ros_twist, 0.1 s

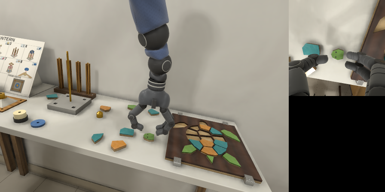R 434 -822 38, 0 0 -100, -16 -99 0, 47, tips 0 -35 158, 15 34 160, -15 34 160. Base. Camera -91 -711 409, 91 -13 -39, -9 -99 11

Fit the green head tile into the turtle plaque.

twist: {linear: {x: 0.000, y: 0.001, z: -0.023}, angular: {x: 0.00, y: 0.00, z: 0.00}}
gripper: {position: 0.047}
thumb: {thumb_x: 0.000, thumb_y: 0.000, thumb_z: 0.000}
index: {index_x: 0.000, index_y: 0.000, index_z: 0.000}
middle: {middle_x: 0.000, middle_y: 0.000, middle_z: 0.000}
cmd_vel: {linear: {x: 0.000, y: 0.000}, angular: {z: 0.00}}
